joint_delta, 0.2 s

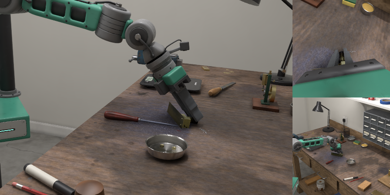R joints -46 22 37 49 -7 35 -33, 543 550 23, 34 50 -79, 94 -17 30, 20. Torso joints 423. Camera 1207 6 338, -82 48 -31, 49 87 6

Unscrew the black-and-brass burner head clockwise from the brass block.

R547577444446367571623511
